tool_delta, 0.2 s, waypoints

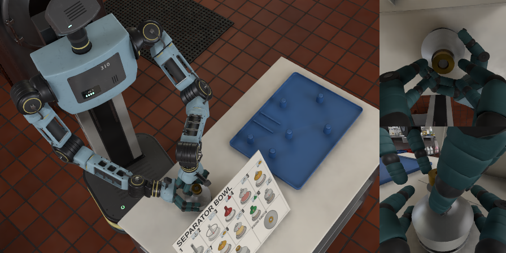R -115 1572 762, 98 17 -10, -10 0 -100, 84, tips 19 -50 131, 19 50 131, -19 52 131, -19 -53 131. L -127 1519 775, -1 100 0, -72 -1 -69, 44, tips 19 30 131, 19 -30 131, -19 -30 131, -19 30 131. Base. Camera 1627, -8 83 56, 100 9 0

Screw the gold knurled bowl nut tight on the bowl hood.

R500500500500499500501t500500500i500500500m500456495r500545495 L499505500501500475499t500500500i500499500m500500500r500500500 B500500500
